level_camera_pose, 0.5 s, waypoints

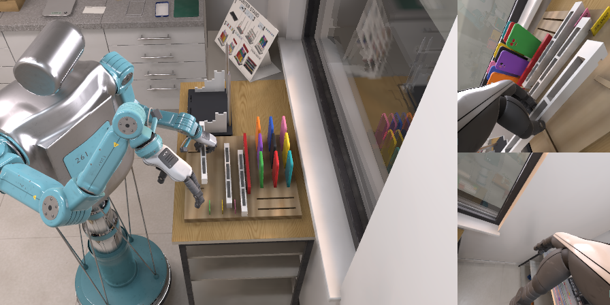R -123 859 646, 0 100 0, 84 0 -54, 96, tips 15 -12 123, 21 106 124, 4 106 125. L -109 1349 1220, -22 93 29, -97 -19 -13, 17, tips 15 -28 124, 21 -60 125, 4 -61 125. Base. Camera 1466, 0 75 67, 100 0 0
R469715411500600500584500446096t500500500i500500500m500500500 L473837555478593529403481487017t500500500i500500500m500500500 B500500500

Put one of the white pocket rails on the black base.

R469715412 L459834599492595530401496486002t502480494i499514495m501506497
